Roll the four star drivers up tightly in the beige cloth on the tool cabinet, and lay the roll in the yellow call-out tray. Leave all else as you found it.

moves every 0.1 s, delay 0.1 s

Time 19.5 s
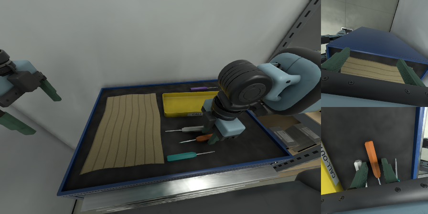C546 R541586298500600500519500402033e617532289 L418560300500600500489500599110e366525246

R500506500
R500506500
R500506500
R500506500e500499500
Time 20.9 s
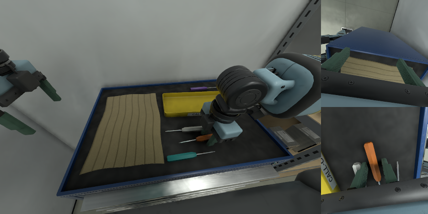C546 R541588298500600500519500402019e617532289 L418560300500600500489500599110e366524246

hold
hold
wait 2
R500487500
R497473500
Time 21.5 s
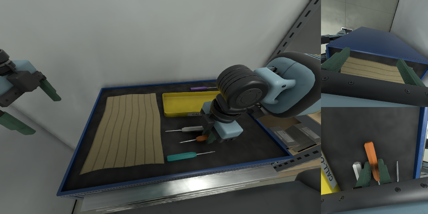C546 R541587298500600500519500402018e618531289 L418560300500600500489500599110e366524246

R481468499500501501500
R463471497499502500500
R448483496499502500500
R440496495500502500500
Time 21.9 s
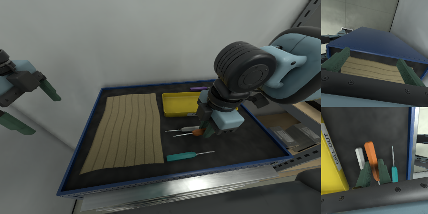C546 R530575297500600500518500402018e604524297 L418560300500600500489500599110e366524246

R438502495500503501500e438491524
R438502495500503501500e437491518
R438502494500502501500e438494513
R438504494500502501500e438497508
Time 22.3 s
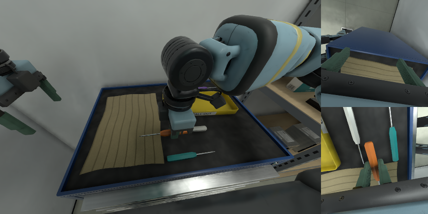C546 R503575294500600499514499401018e576520306 L418560301500600500489500599110e366524246

R445514496500503501500e445505505
R456523497e456511503
R475527498e474512502
R492525500
